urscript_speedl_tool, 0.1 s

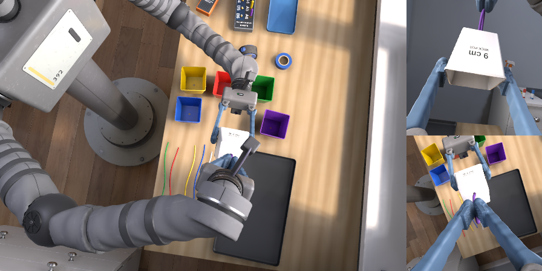R 58 737 56, 14 92 36, 93 0 -36, 0. L 77 881 128, -18 -35 -92, -98 0 19, 83. Camera 1211, 0 99 16, 100 0 0

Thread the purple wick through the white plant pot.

speedl(in_tool([0.000, 0.000, 0.000, 0.00, 0.00, 0.00]), a=5) # right
rq_move(254) # right
speedl(in_tool([0.000, 0.000, 0.000, 0.00, 0.00, 0.00]), a=5) # left
rq_move(103) # left
